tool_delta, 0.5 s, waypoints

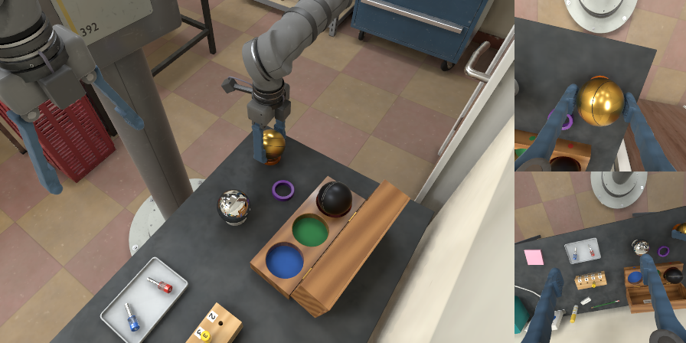R -242 382 312, 0 100 0, 63 0 78, 124. L 2 673 552, 0 100 1, 56 -1 83, 70. Camera 724, -3 82 57, 100 4 0

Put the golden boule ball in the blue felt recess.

R500500500 L449437439500500500490
